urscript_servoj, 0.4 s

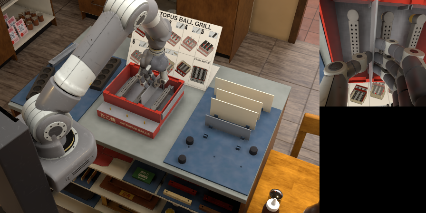R joints 18 44 29 101 -33 48 -94, 609 66 981, -2 11 -99, -19 98 11, 0, tips 0 -11 175, 30 9 177, 0 9 178, -30 9 178. Torso joints 884. Base. Camera -349 -769 2146, 53 45 -72, 63 -77 -1
servoj([0.3186, 0.7706, 0.5020, 1.7685, -0.5804, 0.8315, -1.6416])
rq_move(255)
set_thumb([0.000, -0.011, 0.175])
set_index([0.030, 0.009, 0.177])
set_middle([0.000, 0.009, 0.178])
set_ring([-0.030, 0.009, 0.178])
set_torso([0.884])
set_base([0.000, 0.000, 0.0000])

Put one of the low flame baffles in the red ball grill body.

servoj([0.2986, 0.8285, 0.4742, 1.7654, -0.5921, 0.7655, -1.6064])
set_thumb([0.000, 0.017, 0.159])
set_index([0.030, -0.006, 0.171])
set_middle([0.000, -0.006, 0.171])
set_ring([-0.030, -0.006, 0.171])
set_base([0.000, 0.000, 0.0002])
